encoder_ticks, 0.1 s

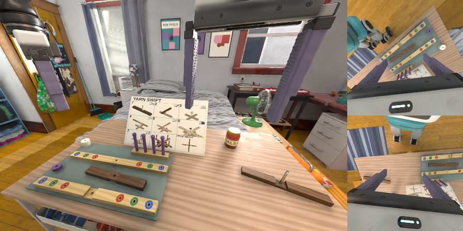R joints 147 -2 -107 58 148 -106 60, 371 31 399, 0 0 -100, 0 100 0, 128. L joints 6 129 11 79 131 -113 -18, 313 489 362, -3 -6 -100, 29 95 -7, 128. Torso joints 348. Base. Camera 154 38 476, 82 37 -43, 41 -91 0
3725,2022,828,2709,3736,838,2732,128,2121,3517,2169,2949,3541,758,1848,128,348,0,0,2048

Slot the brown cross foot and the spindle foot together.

3725,2021,828,2707,3735,837,2731,128,2218,3430,2080,3035,3502,767,1722,128,348,0,0,2048
